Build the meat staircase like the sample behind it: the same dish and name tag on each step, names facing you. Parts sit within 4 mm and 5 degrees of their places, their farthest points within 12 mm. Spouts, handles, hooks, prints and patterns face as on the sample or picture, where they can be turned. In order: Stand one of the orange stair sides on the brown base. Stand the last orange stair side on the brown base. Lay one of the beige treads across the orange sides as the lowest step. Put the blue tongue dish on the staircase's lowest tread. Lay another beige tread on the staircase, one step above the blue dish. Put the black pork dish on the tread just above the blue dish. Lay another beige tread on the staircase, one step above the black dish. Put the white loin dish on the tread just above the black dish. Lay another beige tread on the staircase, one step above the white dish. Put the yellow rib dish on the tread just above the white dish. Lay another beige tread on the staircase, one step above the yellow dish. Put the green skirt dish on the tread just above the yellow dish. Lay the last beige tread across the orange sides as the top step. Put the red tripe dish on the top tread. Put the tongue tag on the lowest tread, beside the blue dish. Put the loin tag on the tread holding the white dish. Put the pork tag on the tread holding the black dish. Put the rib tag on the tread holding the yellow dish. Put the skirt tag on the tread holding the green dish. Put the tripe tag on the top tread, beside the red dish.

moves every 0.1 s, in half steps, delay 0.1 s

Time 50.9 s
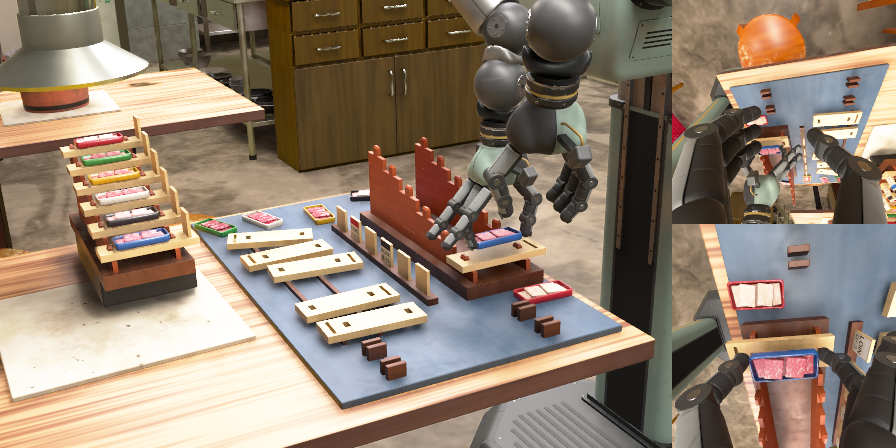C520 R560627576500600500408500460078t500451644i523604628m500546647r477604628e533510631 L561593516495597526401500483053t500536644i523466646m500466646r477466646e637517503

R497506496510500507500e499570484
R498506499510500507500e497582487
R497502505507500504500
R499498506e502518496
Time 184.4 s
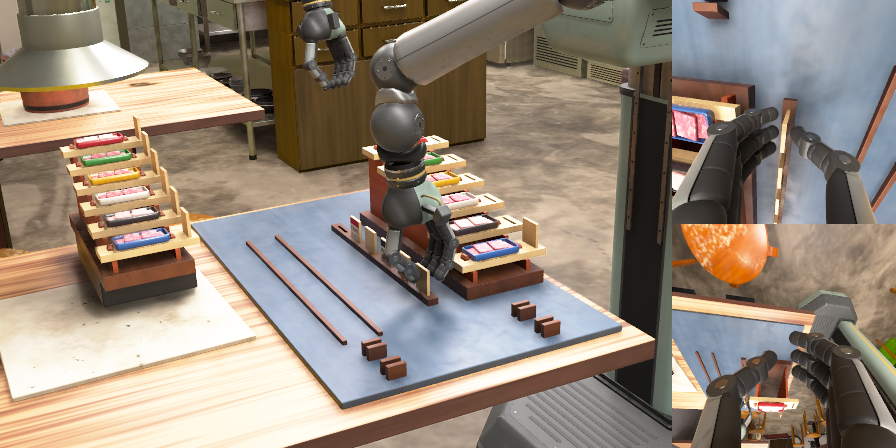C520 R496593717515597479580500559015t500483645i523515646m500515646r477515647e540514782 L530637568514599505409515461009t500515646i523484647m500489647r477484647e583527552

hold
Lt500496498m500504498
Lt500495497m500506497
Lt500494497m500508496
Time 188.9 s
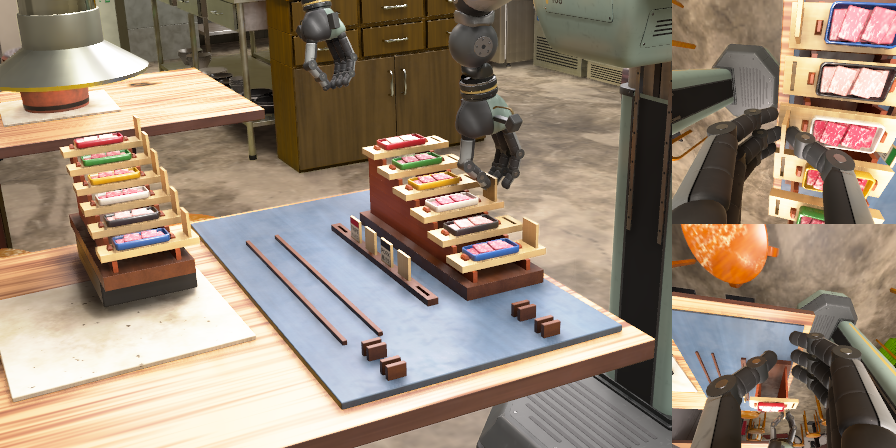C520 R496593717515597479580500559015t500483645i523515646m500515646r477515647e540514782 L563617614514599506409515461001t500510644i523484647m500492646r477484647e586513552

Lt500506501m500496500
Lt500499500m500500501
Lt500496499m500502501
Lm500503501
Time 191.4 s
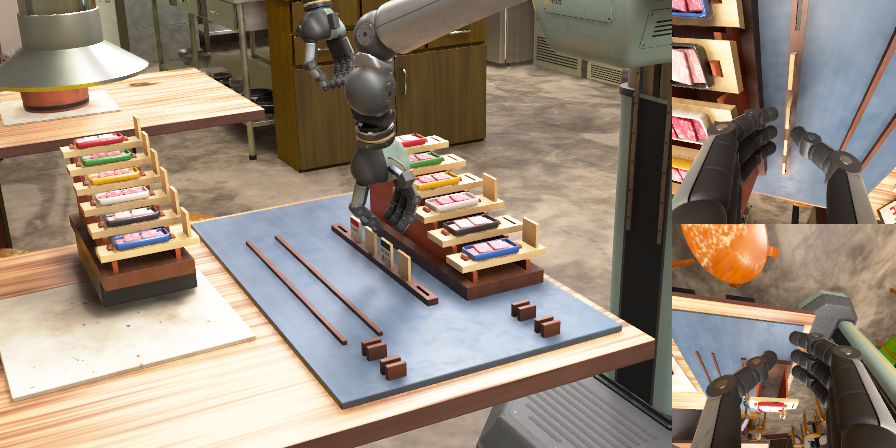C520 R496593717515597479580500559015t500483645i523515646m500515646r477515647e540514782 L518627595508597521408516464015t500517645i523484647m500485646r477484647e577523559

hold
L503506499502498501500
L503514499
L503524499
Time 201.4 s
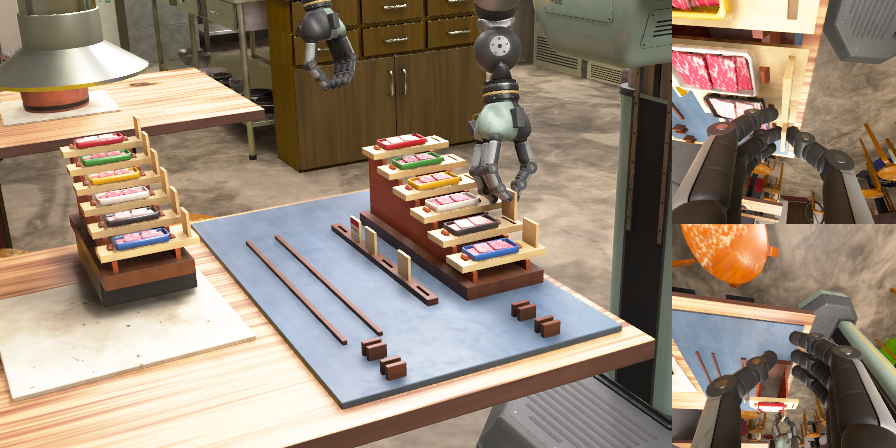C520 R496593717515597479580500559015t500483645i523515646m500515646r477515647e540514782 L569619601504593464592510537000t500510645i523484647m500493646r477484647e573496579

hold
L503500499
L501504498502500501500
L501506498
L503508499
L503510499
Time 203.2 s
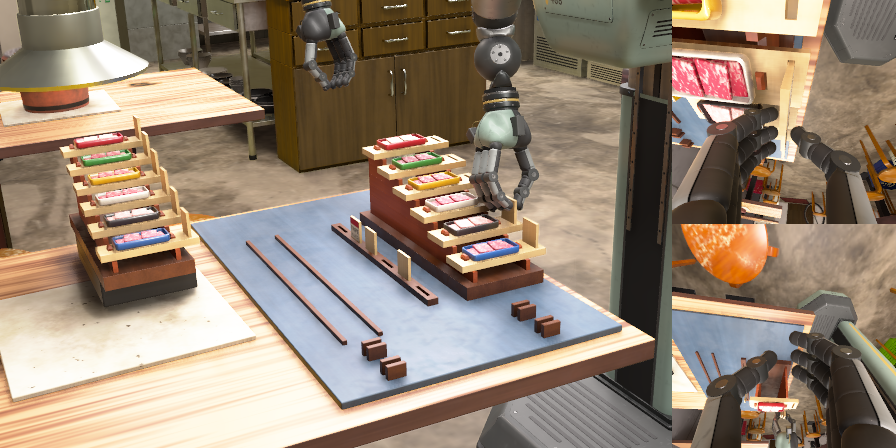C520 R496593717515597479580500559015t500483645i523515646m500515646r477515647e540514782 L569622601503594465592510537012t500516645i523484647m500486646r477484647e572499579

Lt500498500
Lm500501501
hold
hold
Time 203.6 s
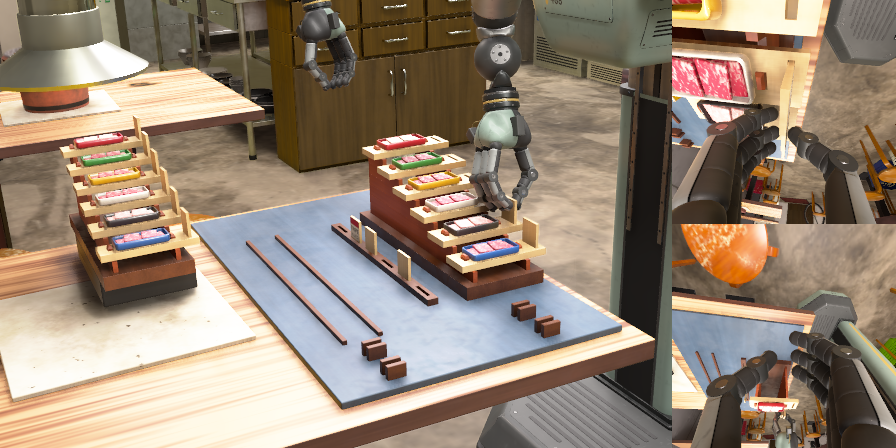C520 R496593717515597479580500559015t500483645i523515646m500515646r477515647e540514782 L569622601503594465592510537008t500514645i523484647m500488646r477484647e572499579

hold
hold
hold
L503480499t500504500m500496500
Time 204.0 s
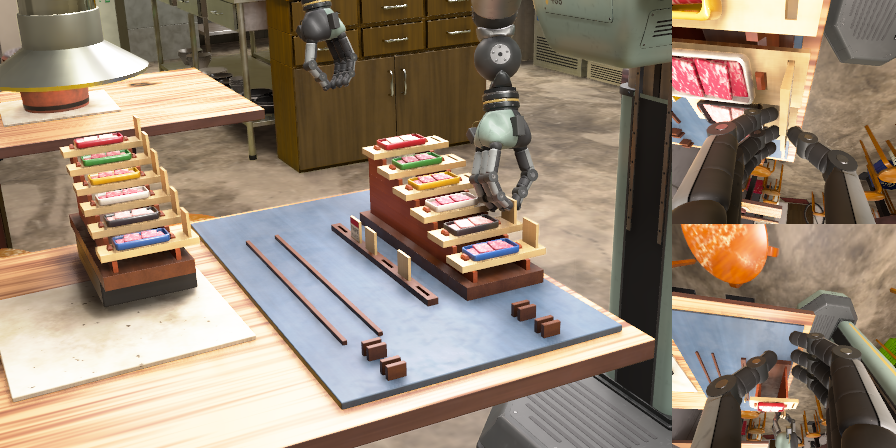C520 R496593717515597479580500559015t500483645i523515646m500515646r477515647e540514782 L569622601503594465592510537007t500513645i523484647m500489647r477484647e572499579

L501460498501496503500
L489452495503476504500
L479454489505452503500
L469466487504436504500
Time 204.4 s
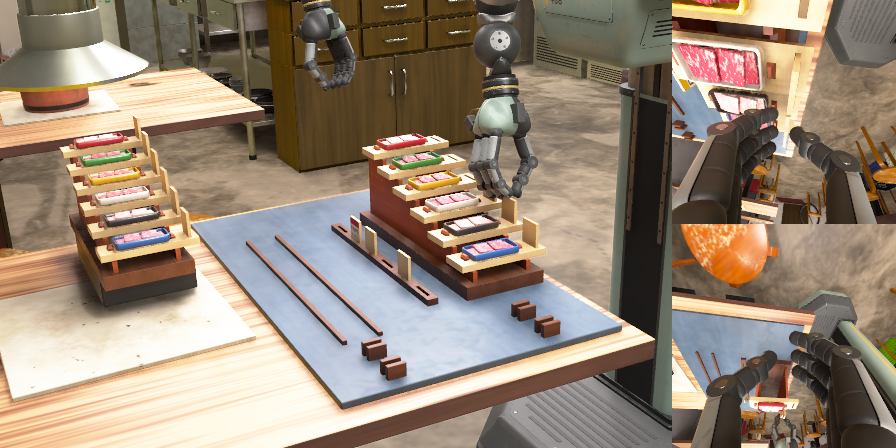C520 R496593717515597479580500559015t500483645i523515646m500515646r477515647e540514782 L568615601505594466589511543013t500516645i523484647m500485647r477484647e575494576

L463480484506428505500e517502470
L462490483505424507500
L462494483503424508500
L466500483503424508500
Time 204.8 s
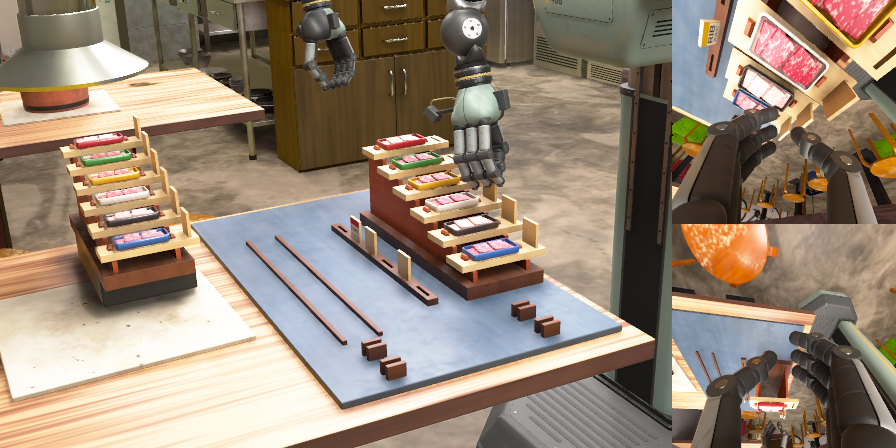C520 R496593717515597479580500559015t500483645i523515646m500515646r477515647e540514782 L560610598516596476555512583014t500517645i523484647m500485647r477484647e580494569

L464502482502424510500
L462502481500424509500
L463504484498426508500
L464506482498424508500
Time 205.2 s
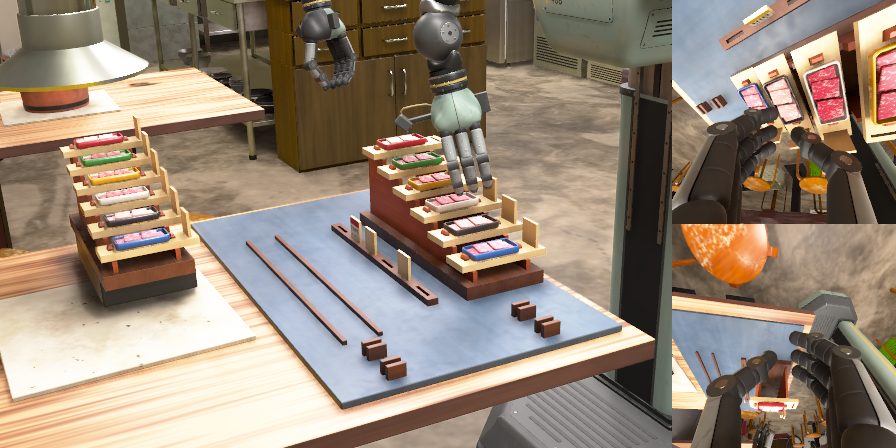C520 R496593717515597479580500559015t500483645i523515646m500515646r477515647e540514782 L551611594521597487501513599014t500517645i523484647m500485647r477484647e582499562

L464508482496424509500
L462508481496424509500e500526487
L462510481494426508500e498524490
L465512480495424506500e498526490
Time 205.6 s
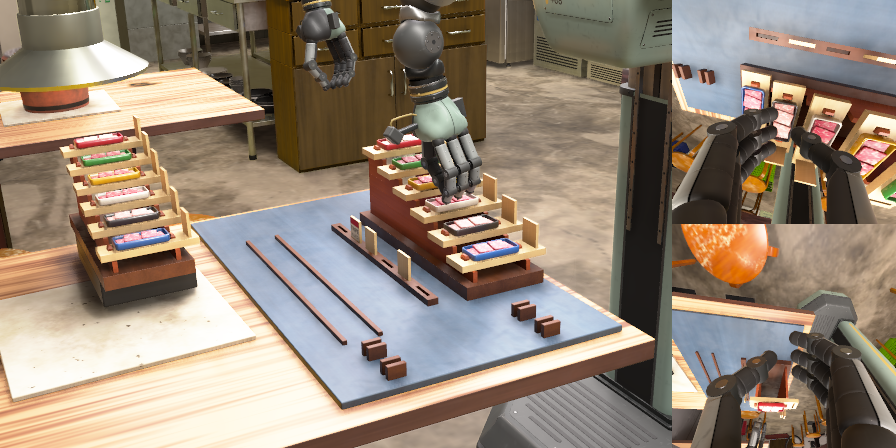C520 R496593717515597479580500559015t500483645i523515646m500515646r477515647e540514782 L543613591520598497447514583014t500517645i523484647m500485647r477484647e583505558

L467512481493424505500
L467514481492424503500
L465516480492426503500
L467520481492426503500
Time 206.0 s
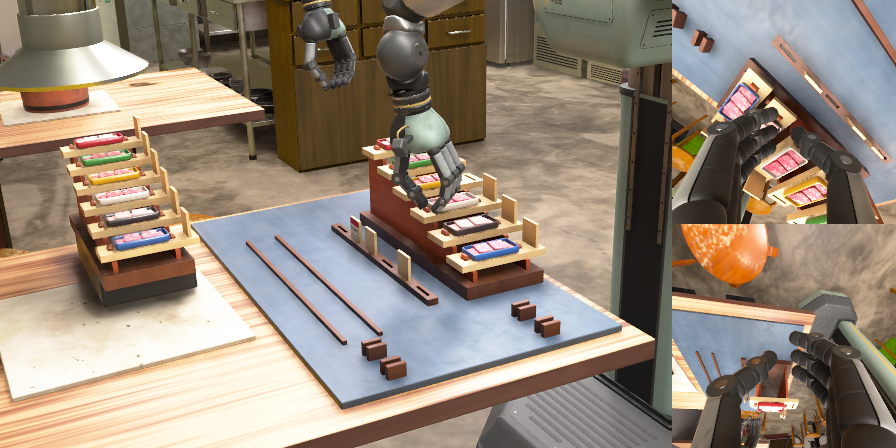C520 R496593717515597479580500559015t500483645i523515646m500515646r477515647e540514782 L535616587517598502410515540014t500517645i523484647m500485647r477484647e582511556

L467522481491424500500
L470526483492428498500
L471528486494436499500
L481530488496454500500
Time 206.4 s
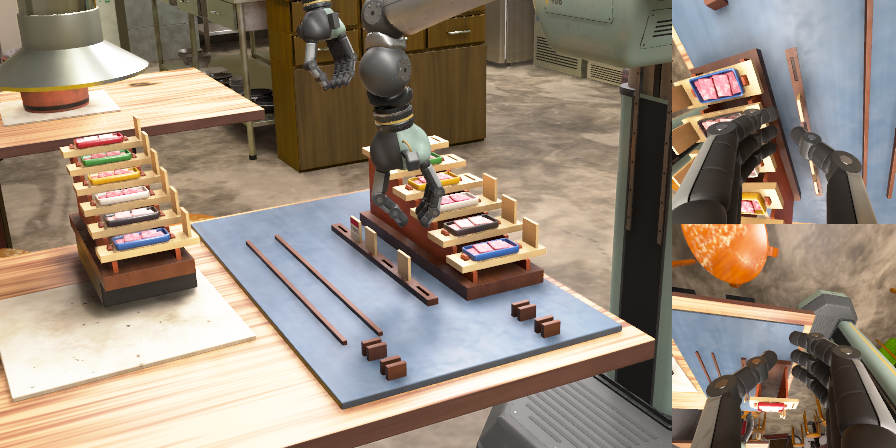C520 R496593717515597479580500559015t500483645i523515646m500515646r477515647e540514782 L527621583515599505402516485014t500517645i523484647m500485647r477484647e579519557

L490530493497472501500
L497520496497486501500
hold
L502498501500500500500
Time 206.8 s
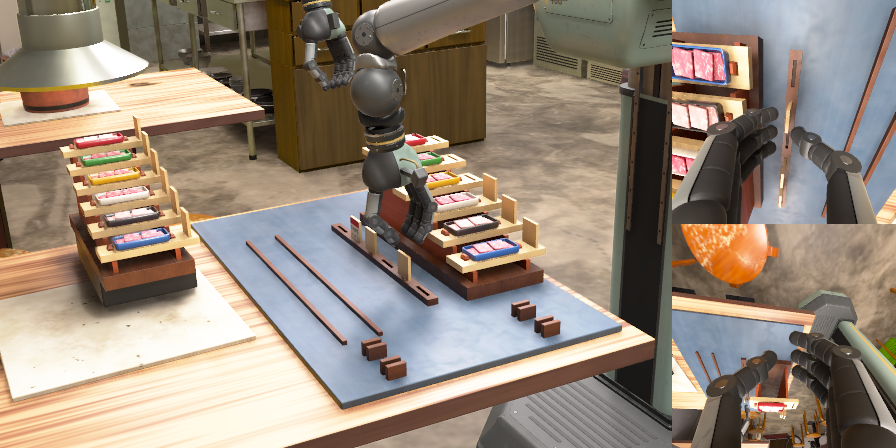C520 R496593717515597479580500559015t500483645i523515646m500515646r477515647e540514782 L524627582515599506409516461014t500517645i523484647m500485647r477484647e578524558

hold
hold
L504506497
L505516498
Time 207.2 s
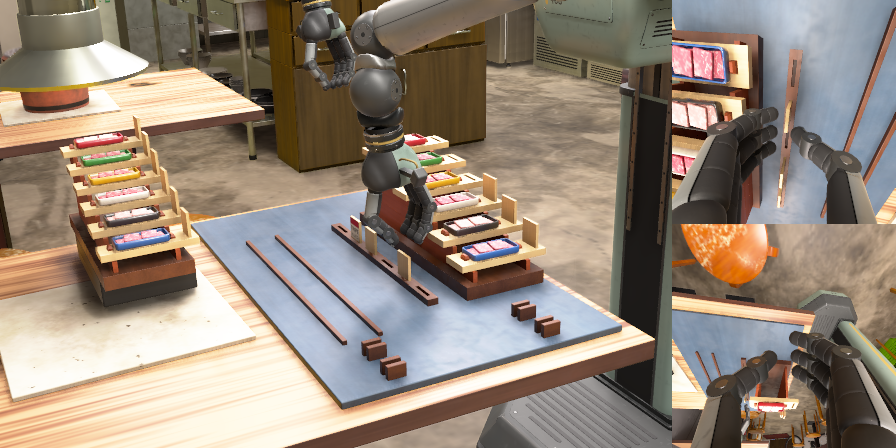C520 R496593717515597479580500559015t500483645i523515646m500515646r477515647e540514782 L523627582515599506409516461014t500517645i523484647m500485647r477484647e578524558

L504524500
L502528501502500501500
L503530499
L503526499
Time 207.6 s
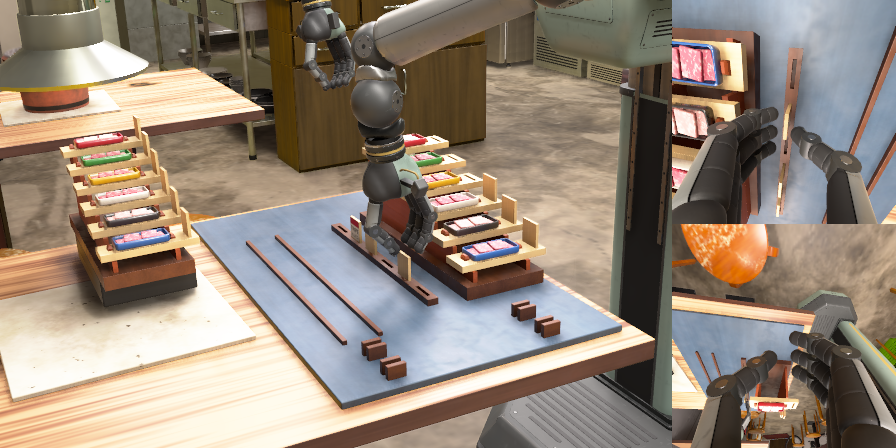C520 R496593717515597479580500559015t500483645i523515646m500515646r477515647e540514782 L524632582515599506409516461014t500517645i523484647m500485647r477484647e577527558

L503518499
L503512499
L503506499
hold
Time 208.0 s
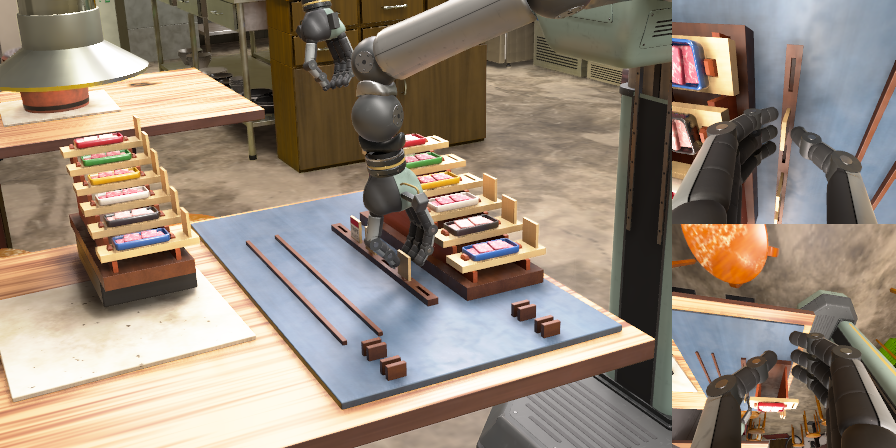C520 R496593717515597479580500559015t500483645i523515646m500515646r477515647e540514782 L524636582515599507409516461014t500517645i523484647m500485647r477484647e577530559

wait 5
L504496500
hold
L503498499
hold
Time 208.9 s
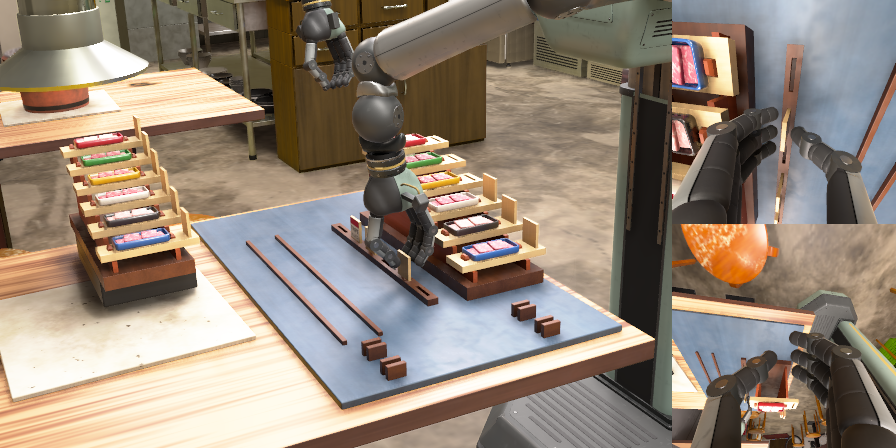C520 R496593717515597479580500559015t500483645i523515646m500515646r477515647e540514782 L524636582514599507409516461014t500517645i523484647m500485647r477484647e577530559

Lt500493500m500509499
hold
hold
Lm500504499
Lt500496499m500504498
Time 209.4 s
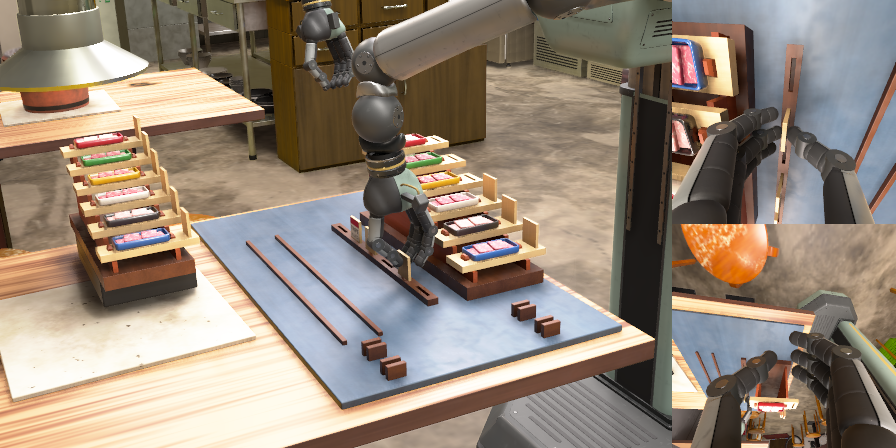C520 R496593717515597479580500559015t500483645i523515646m500515646r477515647e540514782 L524636582515599507409516461002t500512645i523484647m500492647r477484647e577530559

Lt500495499m500505497
Lt500493499m500507496
Lt500492498m500509496
Lm500510495
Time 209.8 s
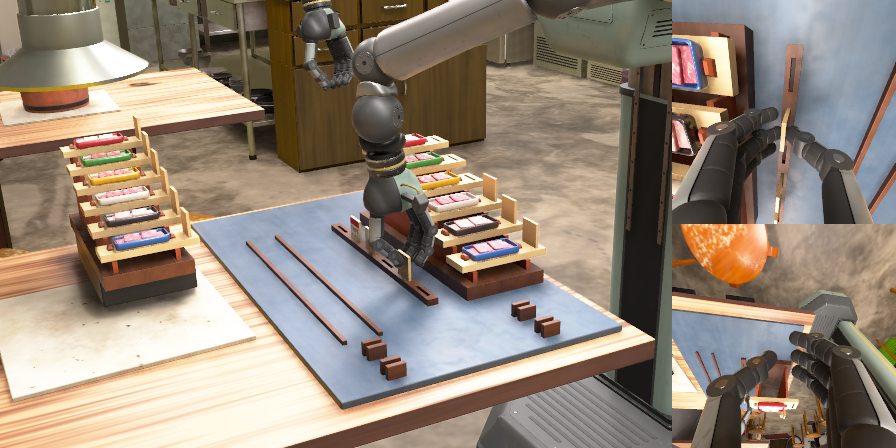C520 R496593717515597479580500559015t500483645i523515646m500515646r477515647e540514782 L524636582514599507409516461001t500510646i523484647m500492646r477484647e577530559

Lt500492497m500512494
hold
hold
L504482500
L504462500
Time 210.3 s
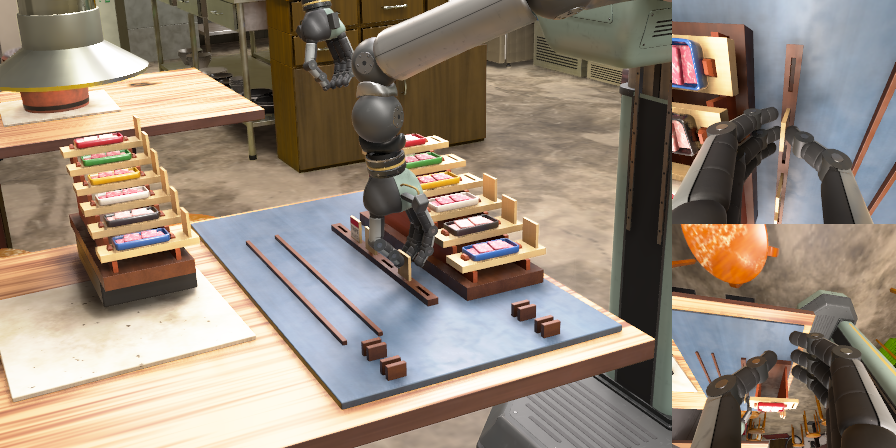C520 R496593717515597479580500559015t500483645i523515646m500515646r477515647e540514782 L524636582515599507409516461000t500509646i523484647m500492646r477484647e577530559

L507438504
L510422512e509448496
L518414522e511428501
L528414534e513434500
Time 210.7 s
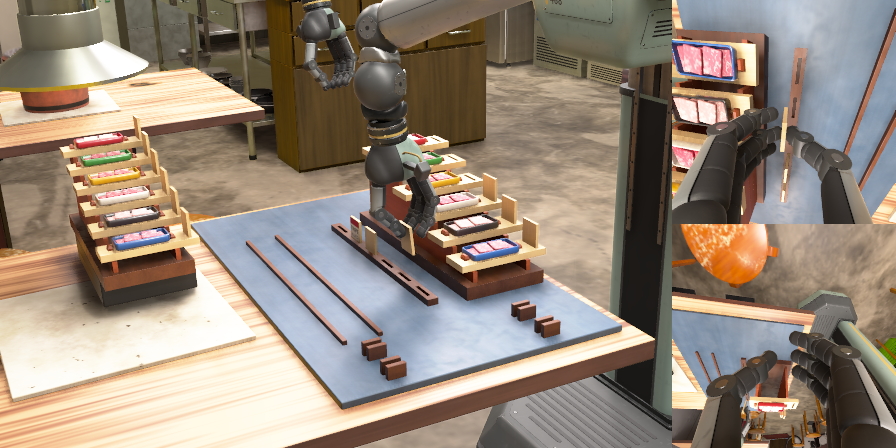C520 R496593717515597479580500559015t500483645i523515646m500515646r477515647e540514782 L525622584514599507409516461000t500509646i523484647m500492646r477484647e579523557

L538418548500500500500e519436498
L545430558499500502500e516440504
L549444567e513454504
L553456573
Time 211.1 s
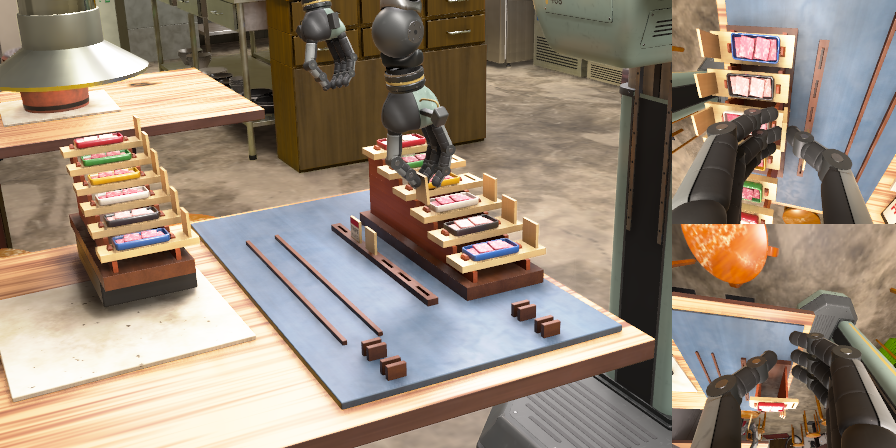C520 R496593717515597479580500559015t500483645i523515646m500515646r477515647e540514782 L533606595513599506409514461000t500509646i523484647m500492646r477484647e583508556

L557466578499500502500e504470511
L559476579e499464520
L562488582e491478522
L560500581500500500500
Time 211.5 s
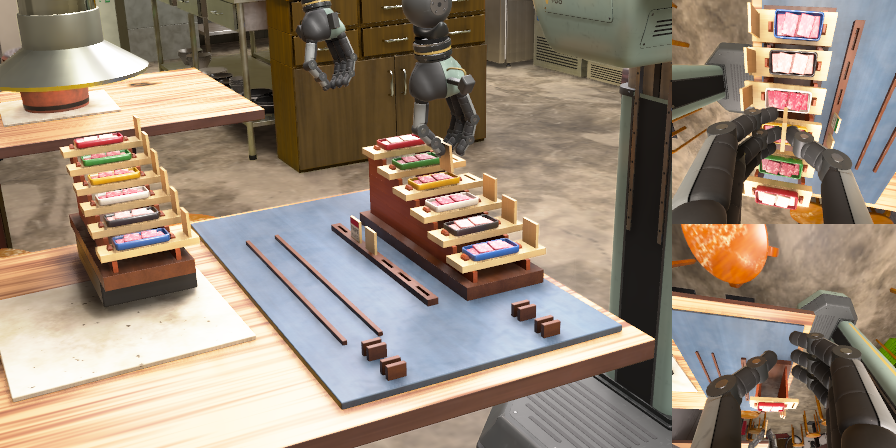C520 R496593717515597479580500559015t500483645i523515646m500515646r477515647e540514782 L545600612512599505409513461000t500509646i523484647m500492646r477484647e585500558

L553512573499500502500
L545524563
L531532540502500501500
L517532520
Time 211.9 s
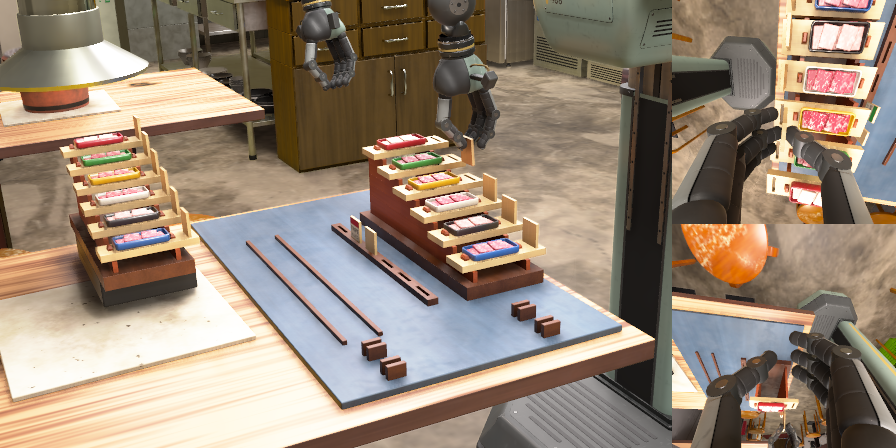C520 R496593717515597479580500559015t500483645i523515646m500515646r477515647e540514782 L555603627511599504409512461000t500509646i523484647m500492646r477484647e580501563

L507518504
L504506500
hold
hold
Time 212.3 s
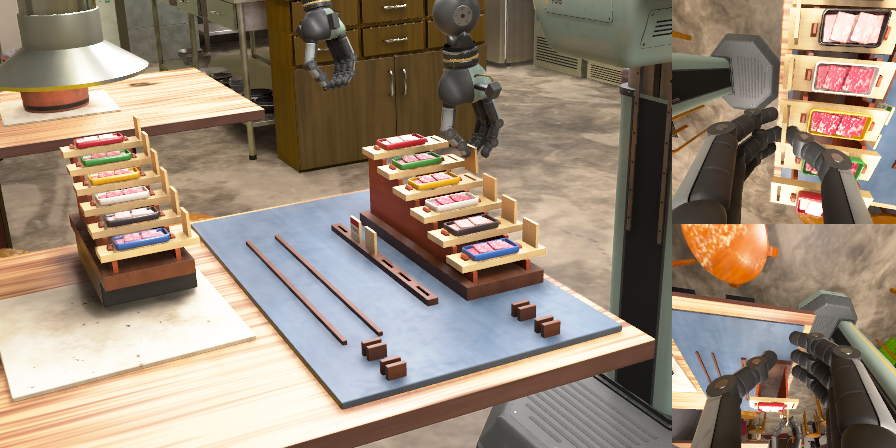C520 R496593717515597479580500559015t500483645i523515646m500515646r477515647e540514782 L556607628511599505409512461000t500509646i523484647m500492646r477484647e578504564

hold
L503500499498500504500
L503504499496500507500
L503506499497502510500
L503506499498502508500
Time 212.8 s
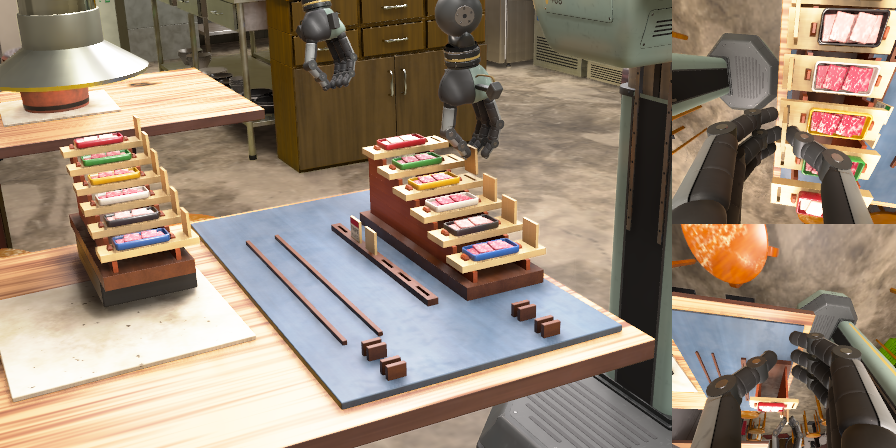C520 R496593717515597479580500559015t500483645i523515646m500515646r477515647e540514782 L556607629508600503408509461000t500509646i523484647m500492646r477484647e578504565

L503508499
L503510499499500502500
L503510499
L503510499
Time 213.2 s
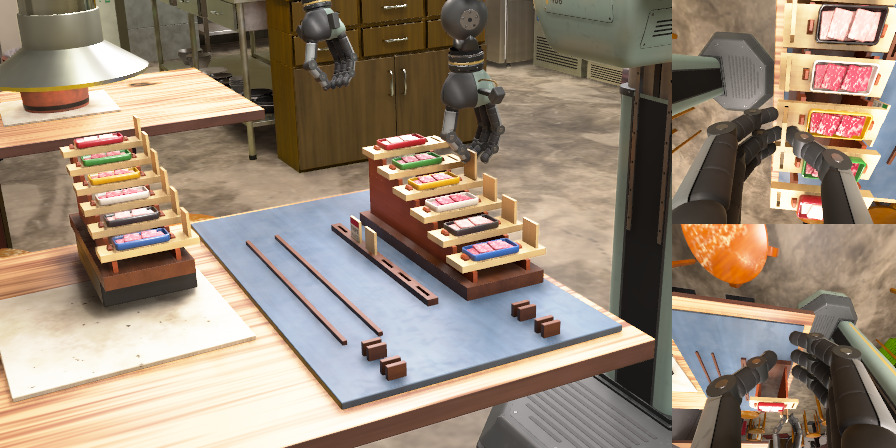C520 R496593717515597479580500559015t500483645i523515646m500515646r477515647e540514782 L556609629505600502408505461000t500509646i523484647m500492646r477484647e577505565

L503506499
L503502499
hold
hold
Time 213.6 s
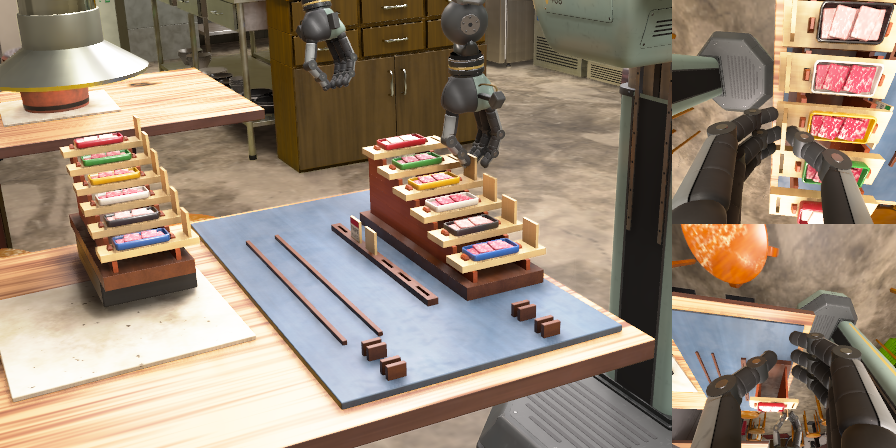C520 R496593717515597479580500559015t500483645i523515646m500515646r477515647e540514782 L557611629505600502408505461000t500509646i523484647m500492646r477484647e577506565

Lt500503500m500499500
Lt500506500m500494500
Lt500509500m500493499
Lm500493499
Lt500501500m500499501
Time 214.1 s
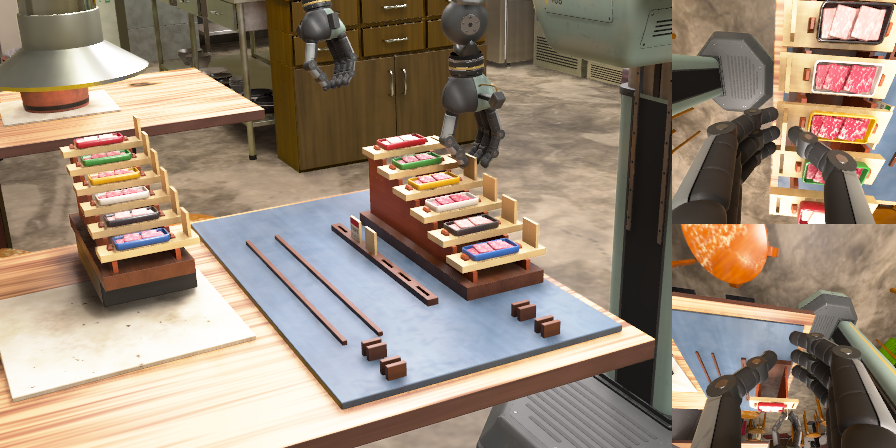C520 R496593717515597479580500559015t500483645i523515646m500515646r477515647e540514782 L557611629505600502408505461011t500515646i523484647m500487645r477484647e576506565

Lt500497499m500502501
Lm500504501
hold
hold
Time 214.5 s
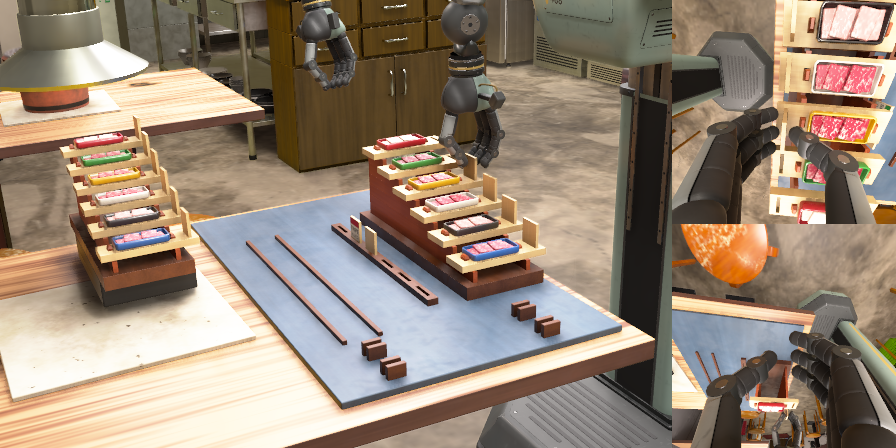C520 R496593717515597479580500559015t500483645i523515646m500515646r477515647e540514782 L557611629505600502408505461009t500514645i523484647m500488646r477484647e577506565

hold
hold
L503482499t500502500i500502500m500497500r500502500
L499464497t500503500i500501500m500496500r500501500e511474501
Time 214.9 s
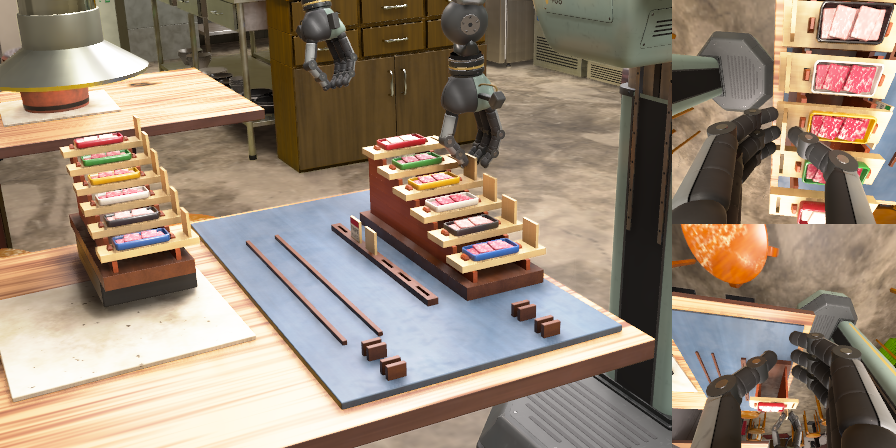C520 R496593717515597479580500559015t500483645i523515646m500515646r477515647e540514782 L557611629505600502408505461007t500514645i523484647m500489646r477484647e577506565

L480454490501500498500i500500499r500500499e514468498
L458454481i500499500r500499500e512474499
L433464469502500496500e504484504
L416480462503500495500e494496513
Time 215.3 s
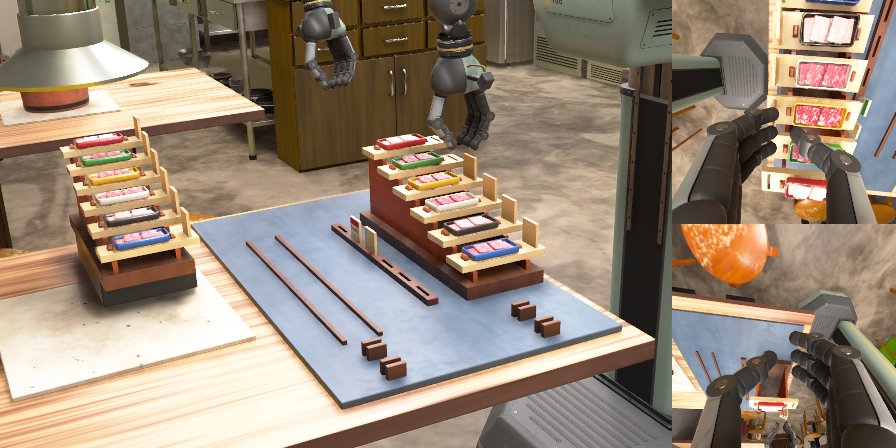C520 R496593717515597479580501559015t500483645i523515646m500515646r477515647e540514782 L550602626506600503408506462014t500516645i523485646m500485646r477485646e579501565

L409496459504498493500e482506522
L411508460503498495500
L411522462502500496500
L418536463500500496500
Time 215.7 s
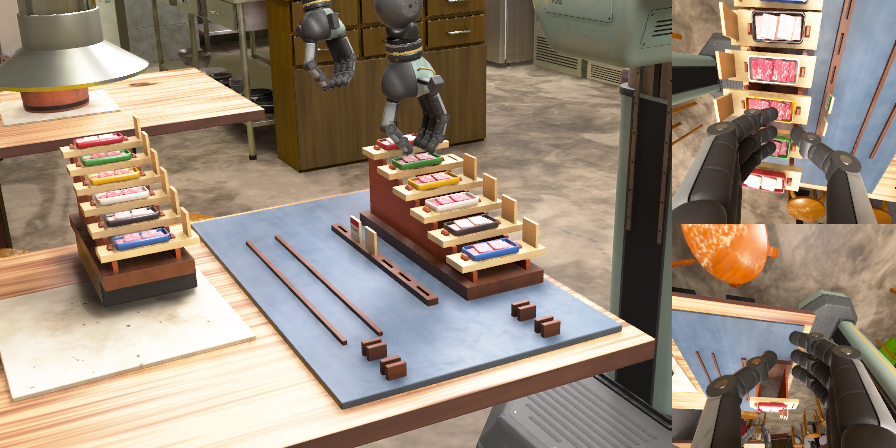C520 R496593717515597479580500559015t500483645i523515646m500515646r477515647e540514782 L530602617511599505409512461014t500517645i523484647m500485646r477484647e577501568

L425552467500500496500
L436566472501500498500
L456574480
L474574485500500500500
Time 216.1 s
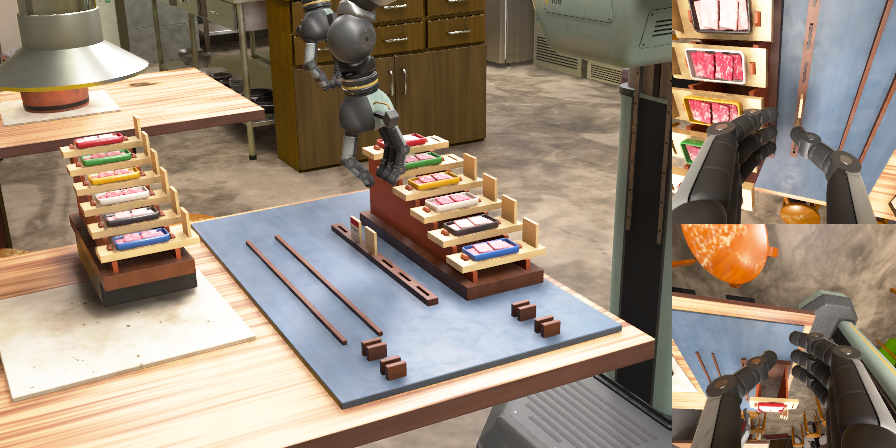C520 R496593717515597479580500559015t500483645i523515646m500515646r477515647e540514782 L513616610515599506409516461014t500517645i523484647m500485646r477484647e567513580

L488560492
L499542497
L502522501
hold
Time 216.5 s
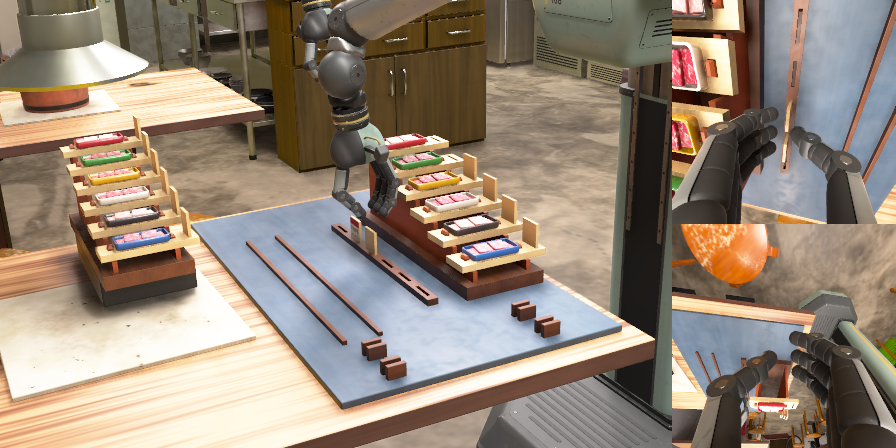C520 R496593717515597479580500559015t500483645i523515646m500515646r477515647e540514782 L511626609515599506409516461014t500517645i523484647m500485646r477484647e565520582

hold
hold
L504506497
L504514497502500501500
L503524499
